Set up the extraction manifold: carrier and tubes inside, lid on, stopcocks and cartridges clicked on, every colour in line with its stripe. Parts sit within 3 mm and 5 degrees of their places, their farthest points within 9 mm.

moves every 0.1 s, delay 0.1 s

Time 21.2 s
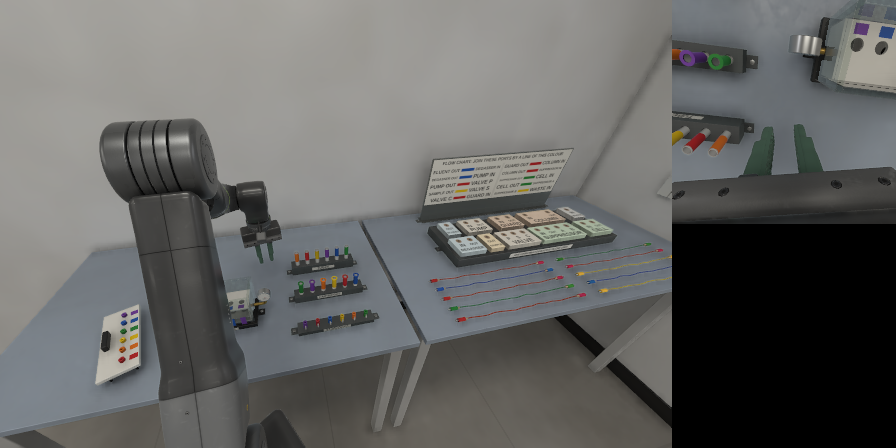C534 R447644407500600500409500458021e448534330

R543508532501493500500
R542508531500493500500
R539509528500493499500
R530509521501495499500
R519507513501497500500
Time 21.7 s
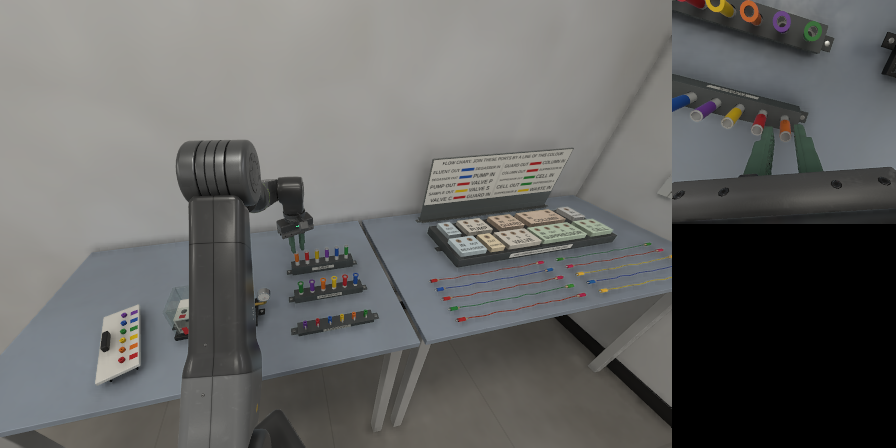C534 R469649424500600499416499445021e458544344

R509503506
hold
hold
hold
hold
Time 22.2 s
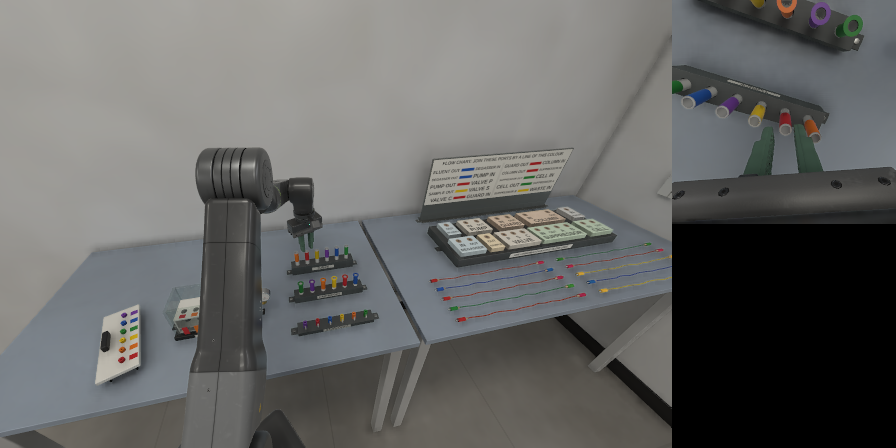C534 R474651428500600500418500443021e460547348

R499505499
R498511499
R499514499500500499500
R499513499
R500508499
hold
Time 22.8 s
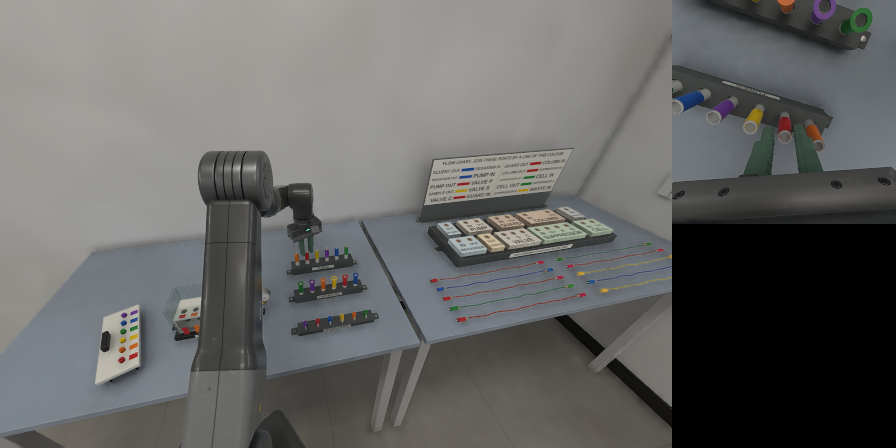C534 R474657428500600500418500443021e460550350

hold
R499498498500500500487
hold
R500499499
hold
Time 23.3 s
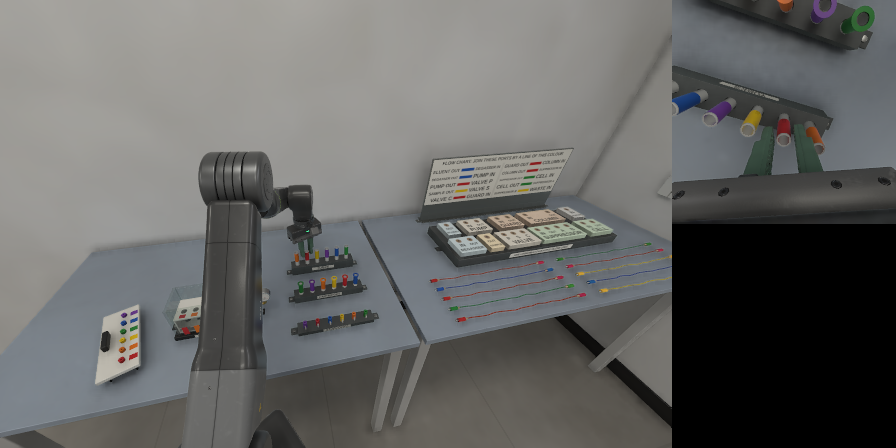C534 R473657428500600500418500443021e460550350

hold
hold
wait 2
R500488498
R500476498
R499460498
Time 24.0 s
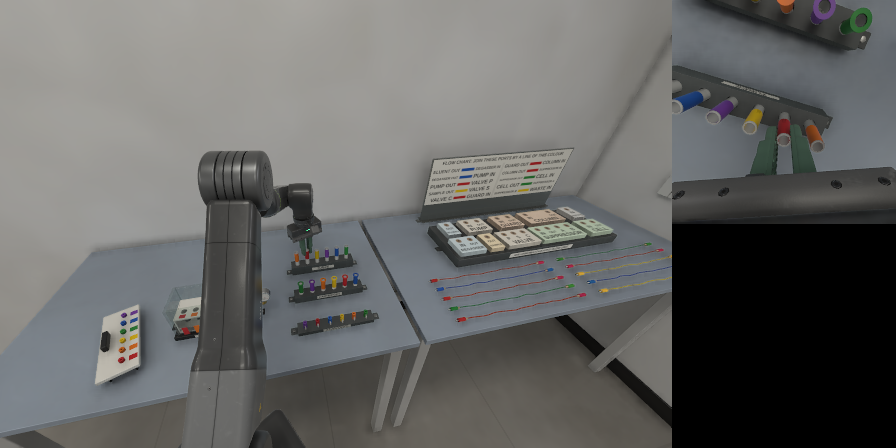C534 R474654428500600500418500443013e460549349

R498450498
R493444494
R486445488
R476452481
R468460475
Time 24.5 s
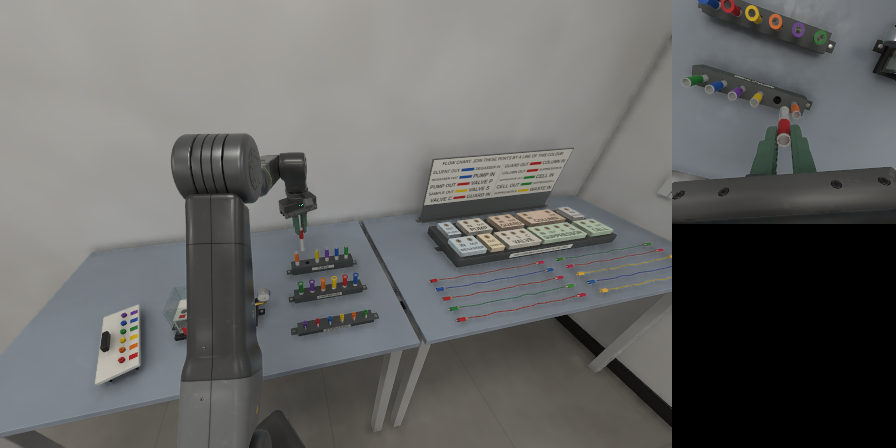C534 R469628425501600500418501443013e458540339

R461469471
R458476468
R456484466
R454489465
R453494464
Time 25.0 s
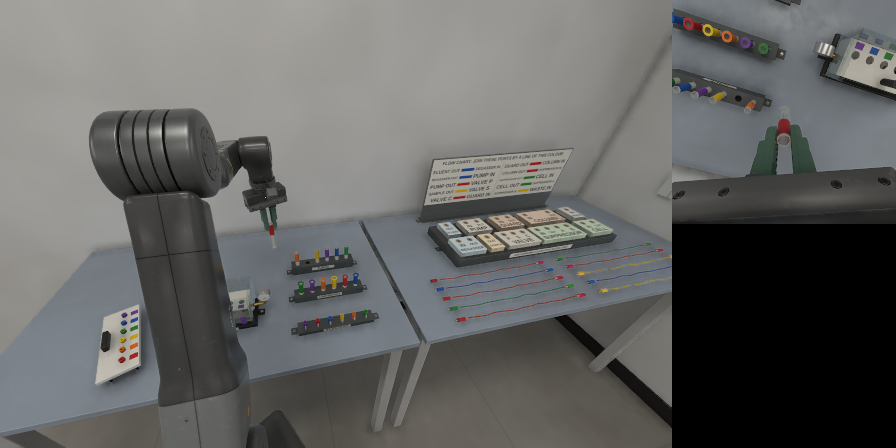C534 R448615409501600500418501443013e452529322

R453497464
R454500464
R454502464
R454505465
R454507465
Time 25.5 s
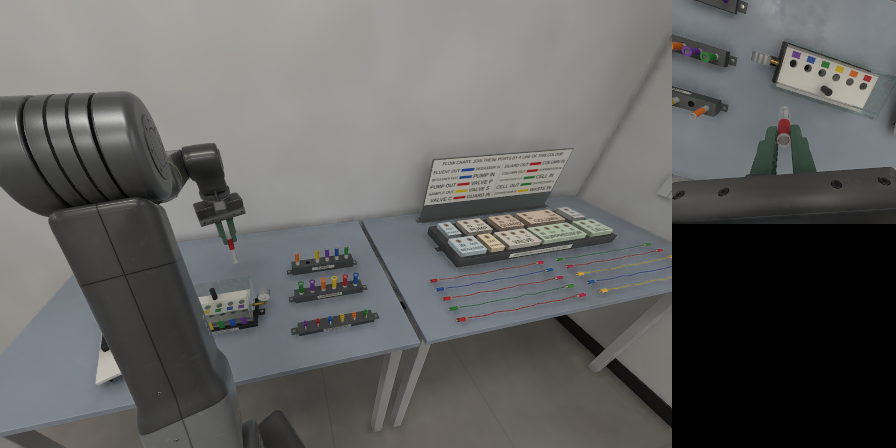C534 R423615391501600500418501443013e446524308

R454509465
R455510465
R456512466
R459513469
R469513476
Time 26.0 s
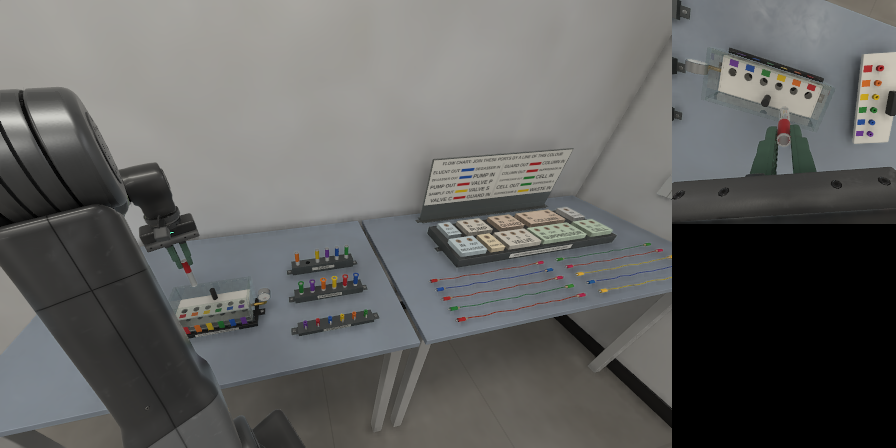C534 R399621373501600500418501443013e440522300

R480513484
R491520492
R497527497
R500528500
R501524500
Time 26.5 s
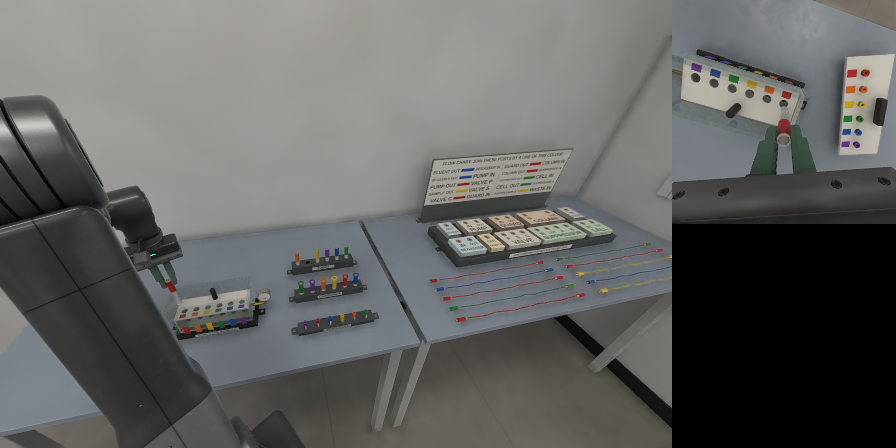C534 R392632367501600500418500443013e434524301

R501513499
R501504499
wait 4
R501499500
hold
hold
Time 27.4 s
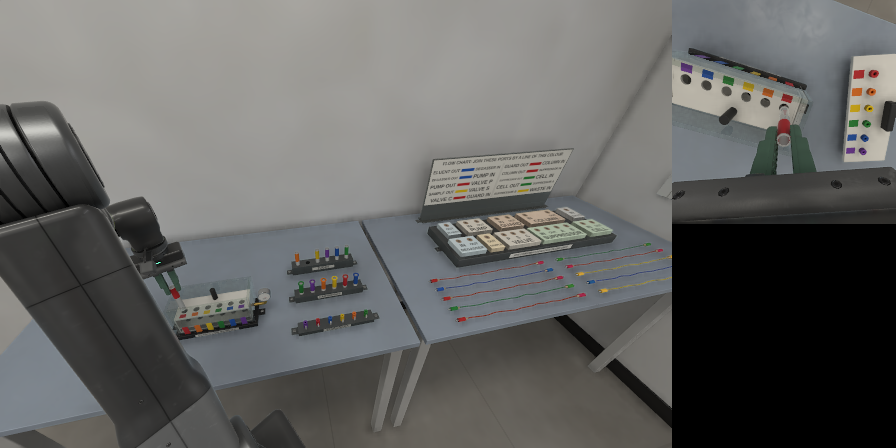C534 R392637367500600500418500443013e432525303

hold
R501502499
R502504499
R501505499
R501506500
R500511499
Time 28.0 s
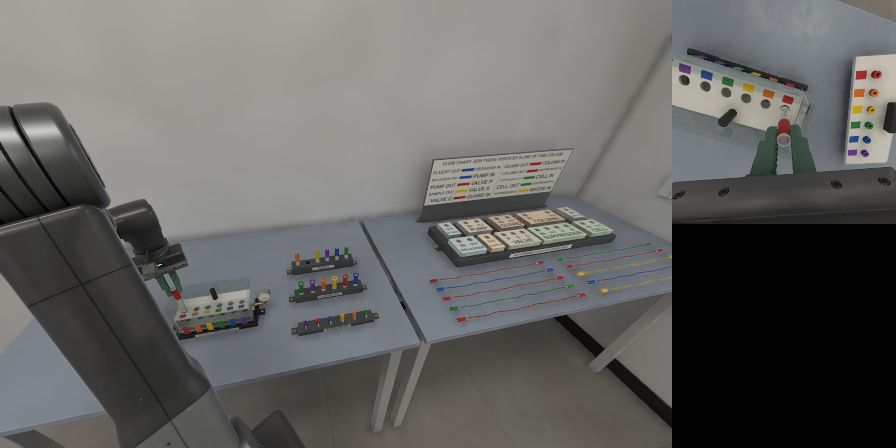C534 R392639367500600500418500443013e431525304

R501515499
R501520499
R501522500
R500520500
R500516499
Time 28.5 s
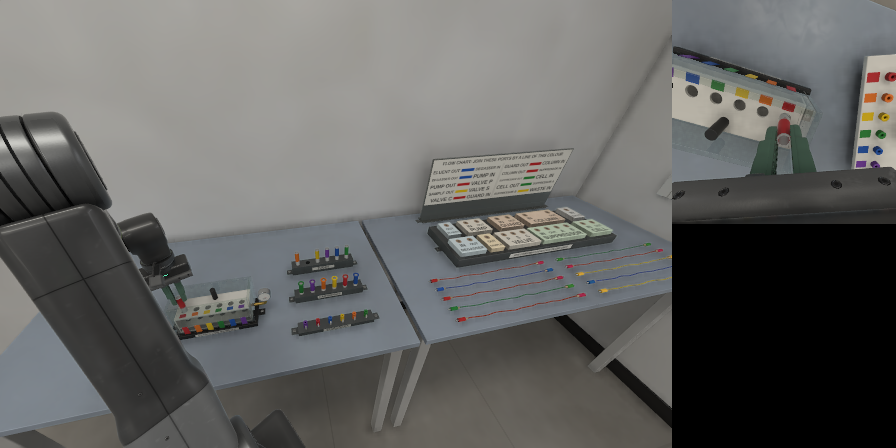C534 R392649368501600500418500443013e428528308

R501510499
R501506499
R501502500
hold
hold
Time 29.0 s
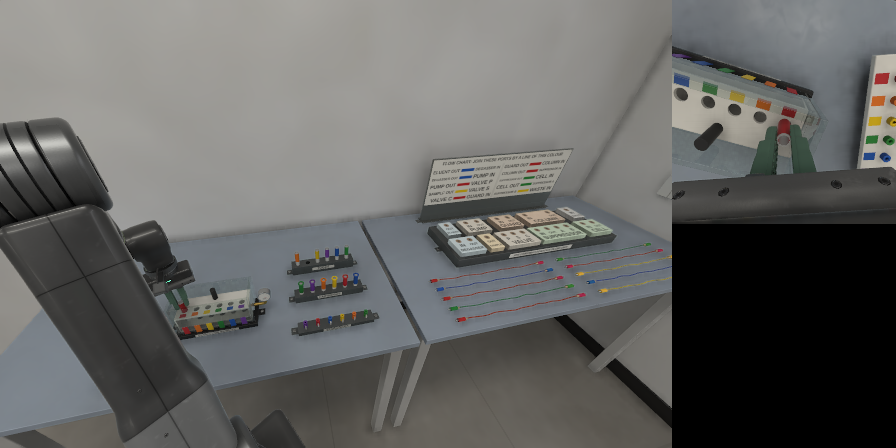C534 R392653368500600500418500443013e425530310

R501499499
hold
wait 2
R500499500500500500510
R500499500500500500508
hold
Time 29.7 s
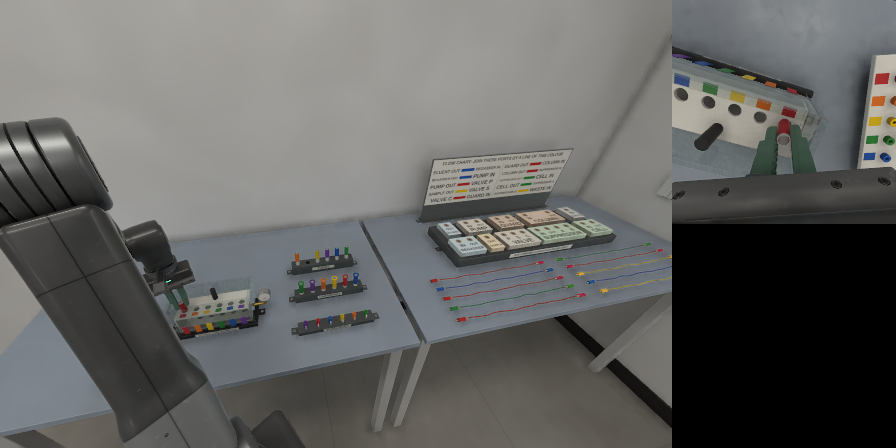C534 R392653368501600500418500443013e425530310

R501500499
hold
hold
hold
hold
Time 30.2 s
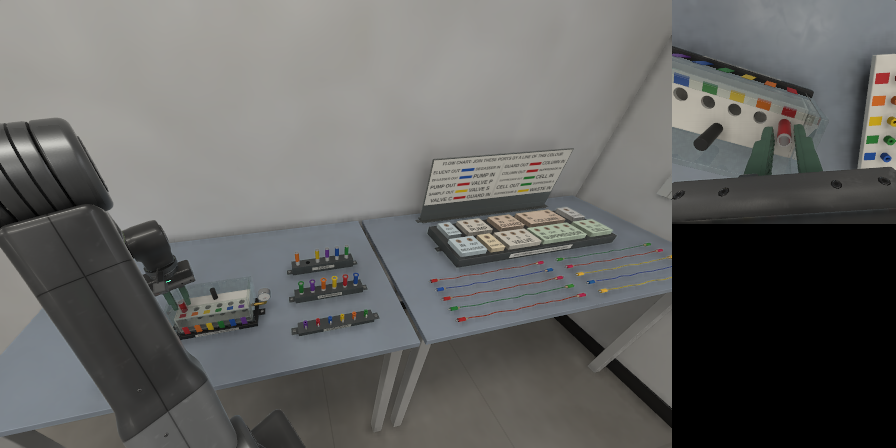C534 R392653368501600500418500443021e425530310

hold
hold
hold
R501497499
R501490499
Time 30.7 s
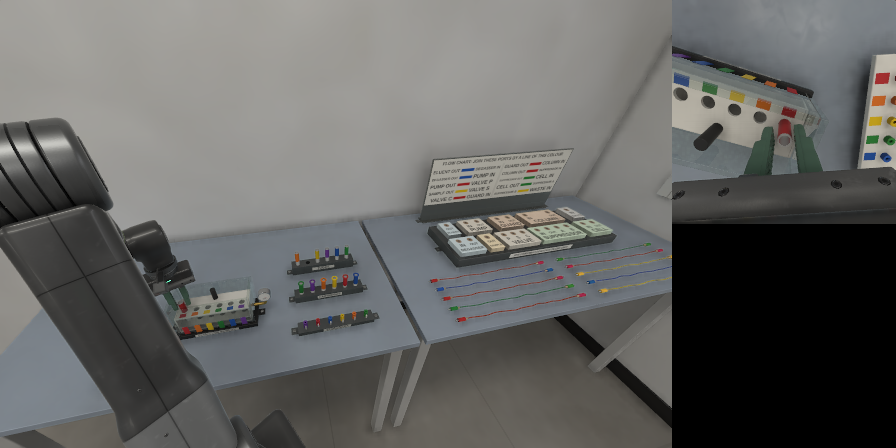C534 R392653368501600500418500443021e425530310

R501481499
R501478500
R504480502
R512487509
R523493517
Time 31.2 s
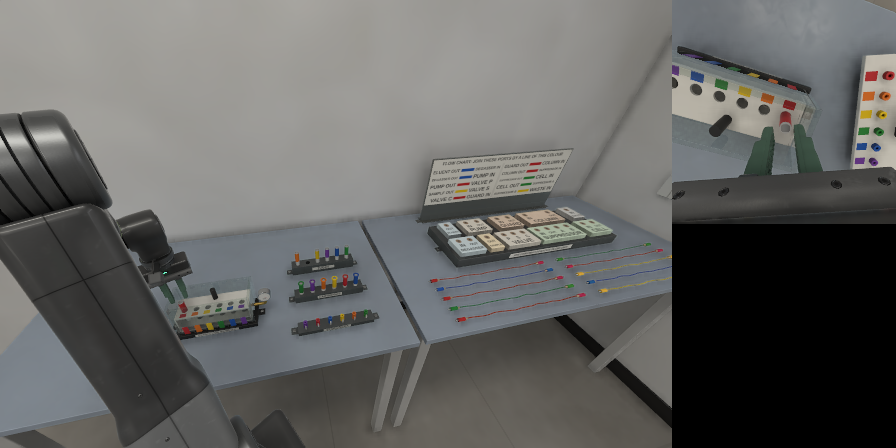C534 R393645368501600500418500443021e429527307

R533496526
R541497531
R544498534
R545499535
R545500535
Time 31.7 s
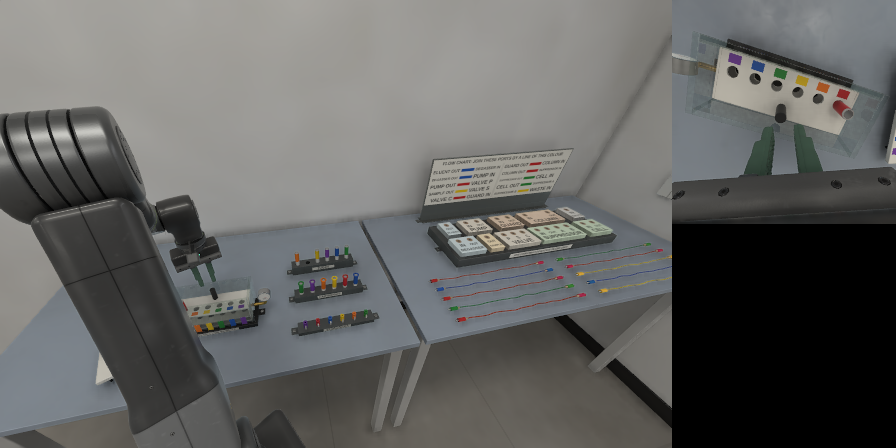C534 R410642382500600500418500443021e436528313

R545500534
R544501534
R544501534
R544503534
R544503534
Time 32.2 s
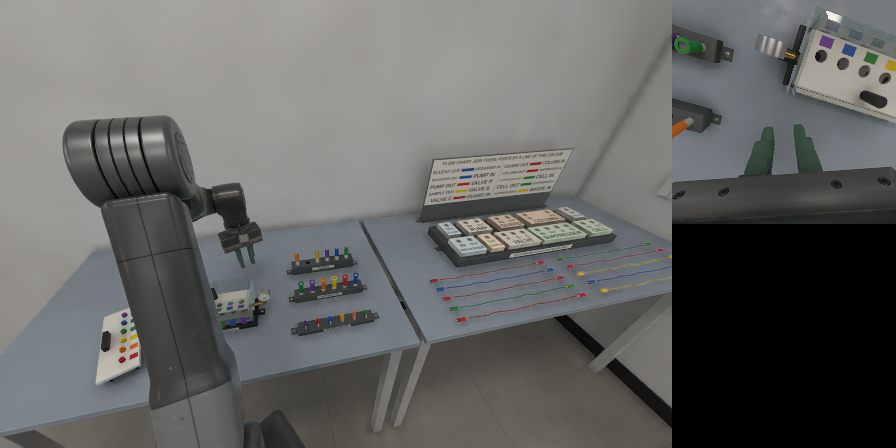C534 R433643401500600499418500443021e443532325

R544504534501500500500
R544506533
R542508532
R538510530
R528512522
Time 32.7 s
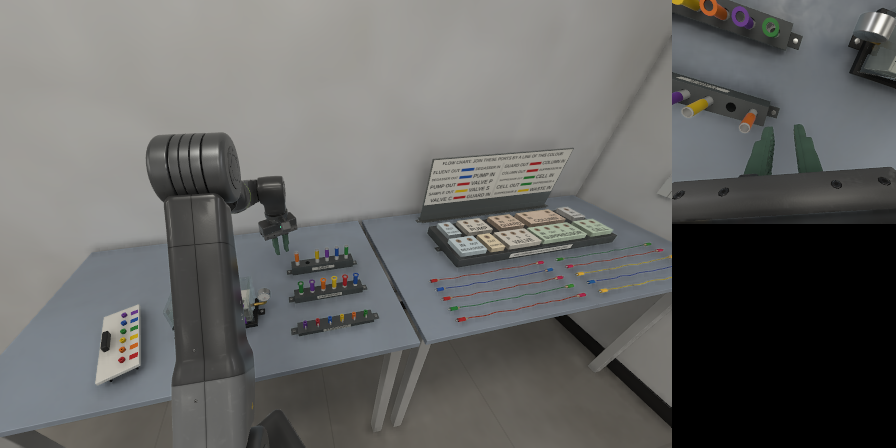C534 R456646419500600500418500443021e452540339

R517512512
R507507504
hold
hold
hold
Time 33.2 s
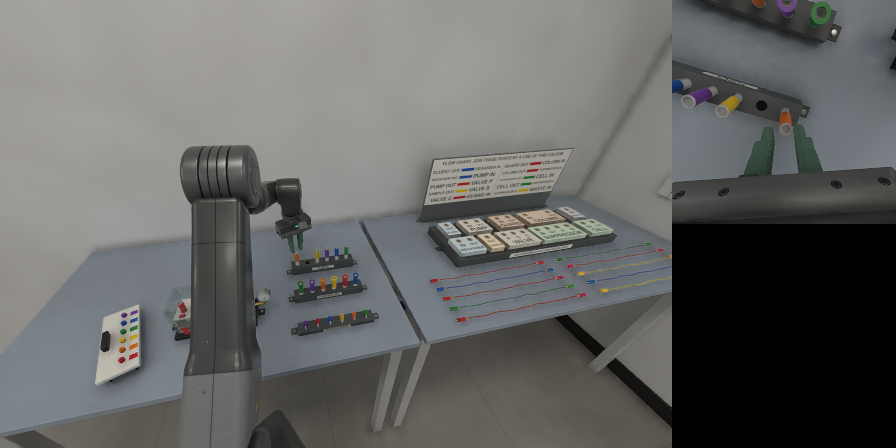C534 R465651426500600500418500443021e456546346

hold
hold
R499499498
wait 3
R500506499
R499513499
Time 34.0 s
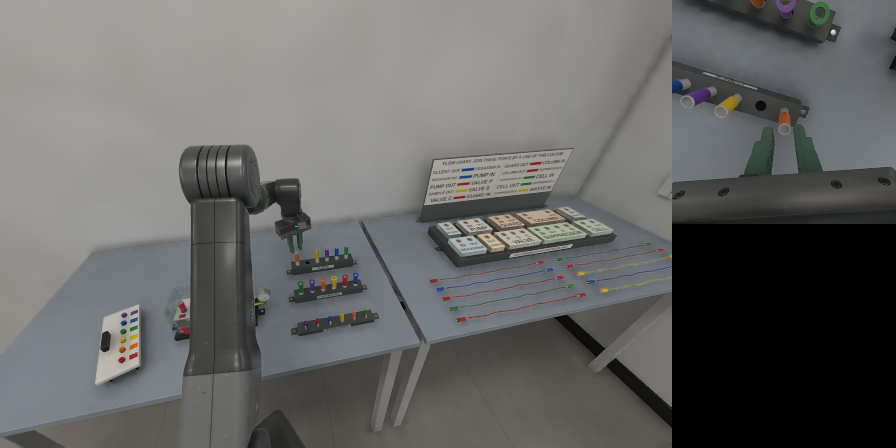C534 R465651426500600500418500443021e455546346

R499517499
R499515499
R500509498
hold
hold
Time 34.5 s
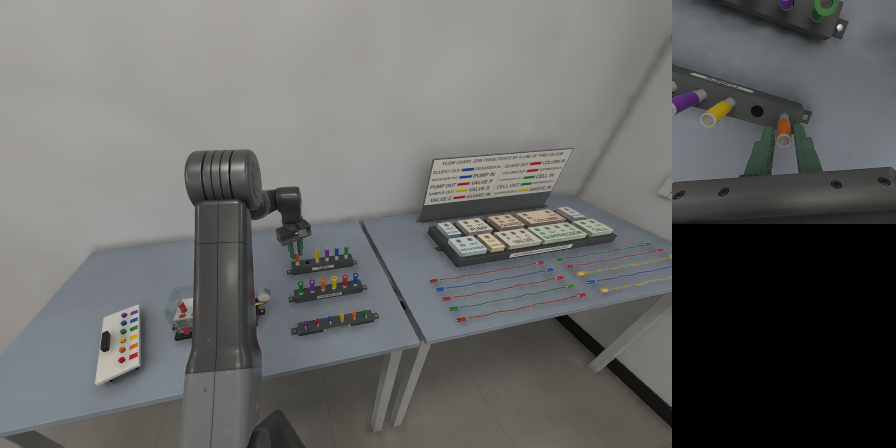C534 R464658426500600500418500443021e455549349

R500499499500500500488
hold
hold
hold
hold
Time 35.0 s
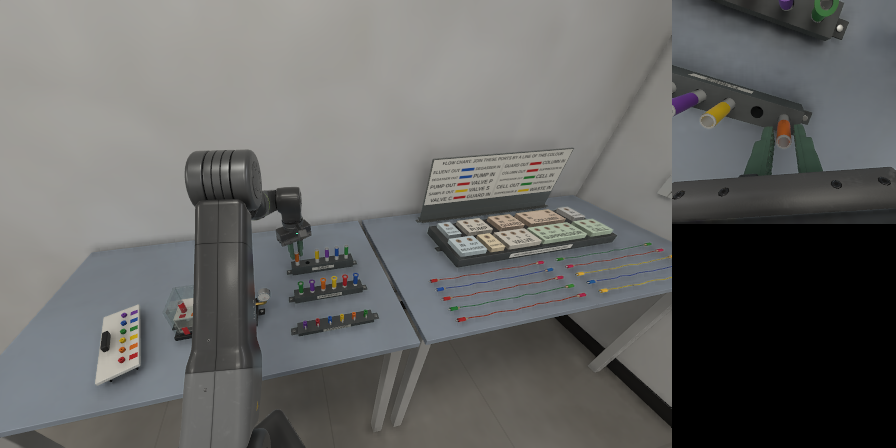C534 R464658426500600500418500443017e455549349

hold
hold
R500499499500500500495
R500499499500500500504
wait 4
R500489499
R500478499
R500463498
R498454497
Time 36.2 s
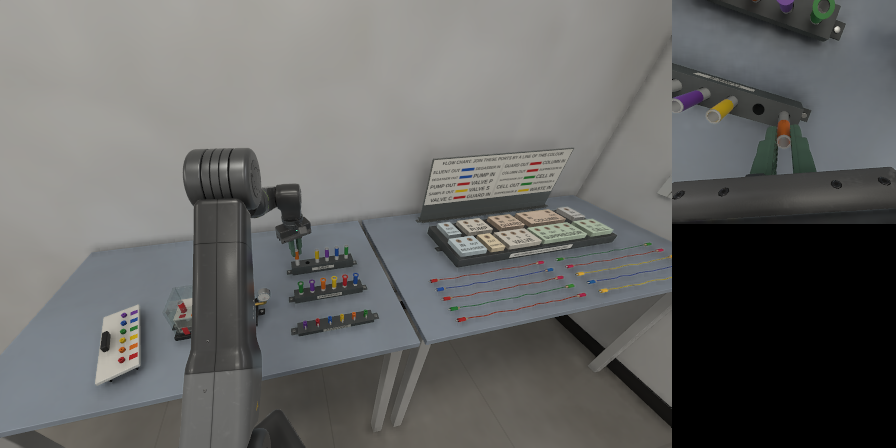C534 R464654426500600500418500443013e455547347

R490451490
R481455482
R471463474
R466472469
R462479466
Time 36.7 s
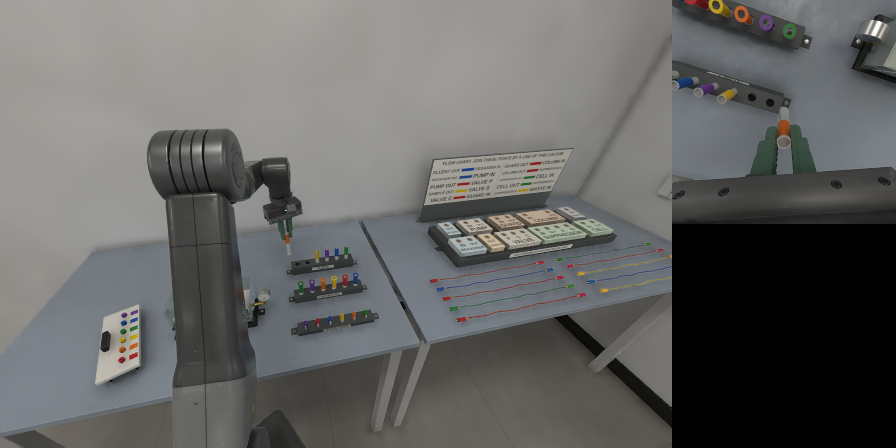C534 R457632420500600500418500443013e453536334

R461484465
R460488464
R460491463
R459493463
R459495463
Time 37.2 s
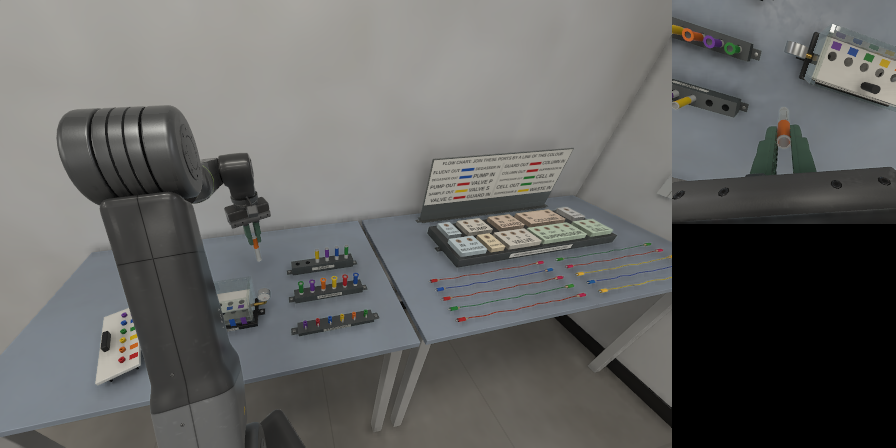C534 R437624402500600500418500443013e447527318

R459497463
R460498463
R460500463
R460501464
R462503466
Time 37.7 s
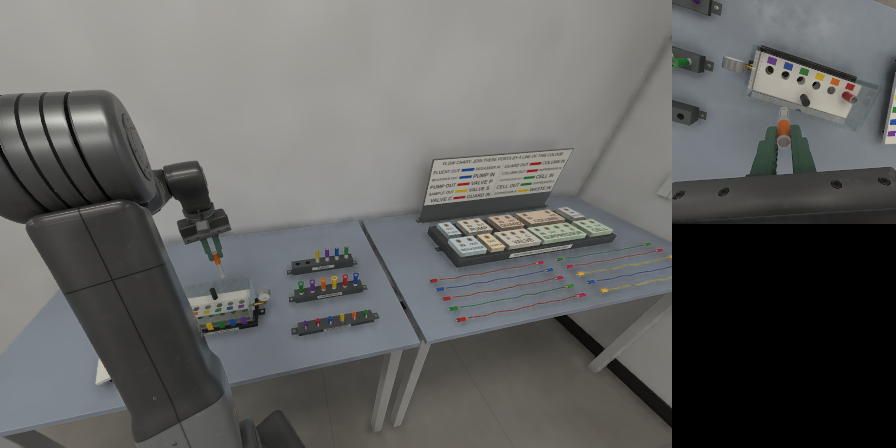C534 R415623383501600500418501443013e443523304

R466504469
R476506478
R486509487
R494519495
R499528498
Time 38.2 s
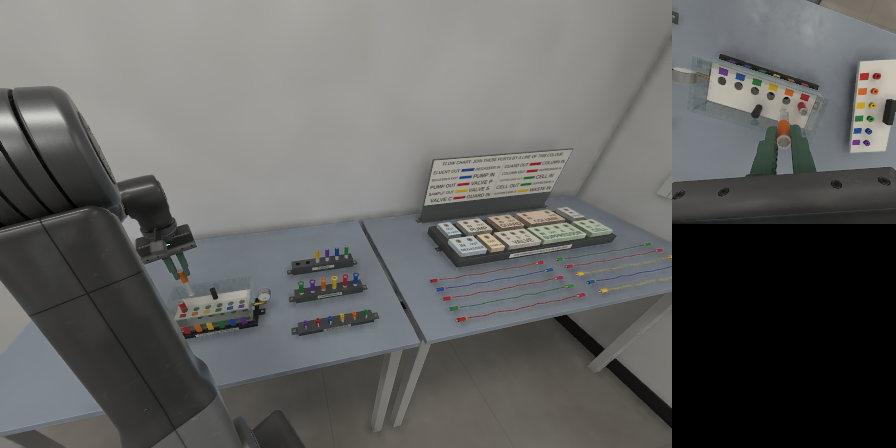C534 R400626369500600500418500443013e439522299

R501528499
R501521500
R501512499
hold
hold
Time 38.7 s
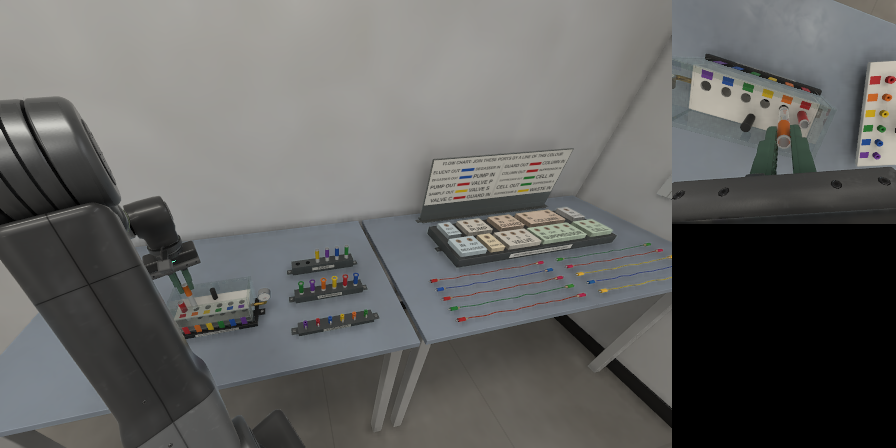C534 R399638369500600500418500443013e435524303

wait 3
R501499500
hold
R501500500
hold
hold
R500501499
R500503500
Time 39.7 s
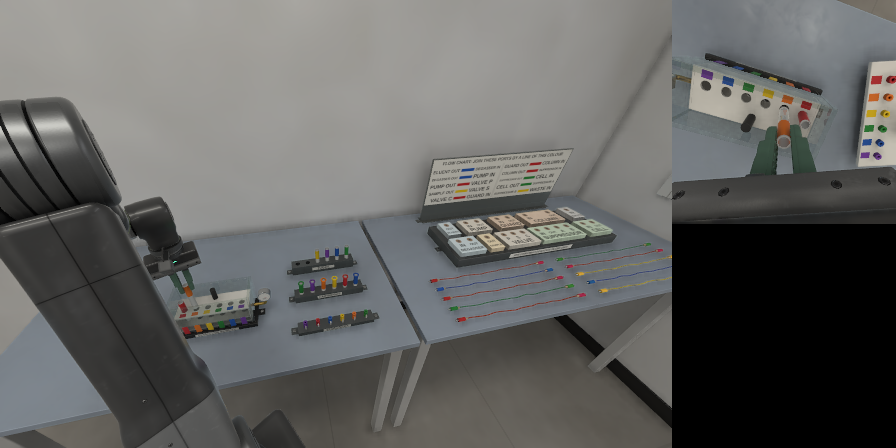C534 R400638369500600500418500443013e435524304

R501505500
R501507499
R500511499
R500515499
R501520499
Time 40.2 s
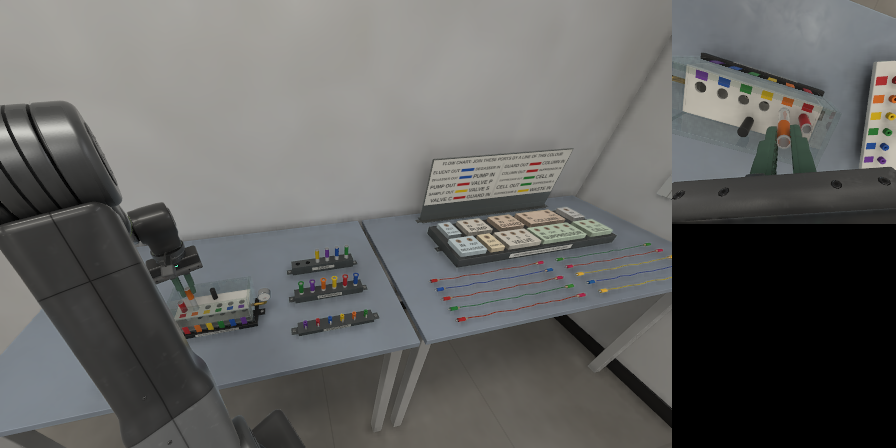C534 R399642369500600500418500443013e433525305

R501522499
R500520500
R501516499
R501510499
R501505499
